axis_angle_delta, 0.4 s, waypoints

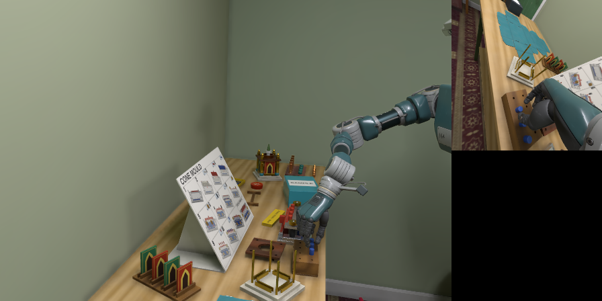R 573 202 83, 0 0 -100, 84 54 0, 11, tips 15 28 125, 15 66 126, 6 43 74, -9 40 66, -21 39 59. Base. Camera 877 1297 617, -4 -97 -24, -100 3 3

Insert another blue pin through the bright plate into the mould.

position: 0.1 0.0 -2.1; gripper: 0.7; thumb: 0.0 0.4 0.0; index: 0.1 -0.5 0.0; middle: 0.0 0.0 0.0; ring: 0.0 0.0 0.0; little: 0.0 0.0 0.0
base: 0.0 0.0 0.0
